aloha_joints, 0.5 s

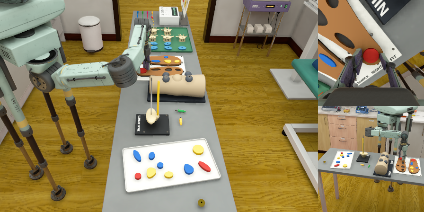R joints -14 104 -83 106 105 -93 130, 399 444 41, 0 0 -100, -15 -99 0, 48. Torso joints 532. Base. Camera 1092 -448 798, -40 62 -68, 83 56 3
[-0.245, 1.812, -1.451, 1.845, 1.840, -1.617, 2.262, 0.40, 0.532, 0.000, 0.000, 0.000]

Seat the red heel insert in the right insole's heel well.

[-0.246, 1.823, -1.432, 1.834, 1.856, -1.635, 2.258, 0.24, 0.532, 0.000, 0.000, 0.000]
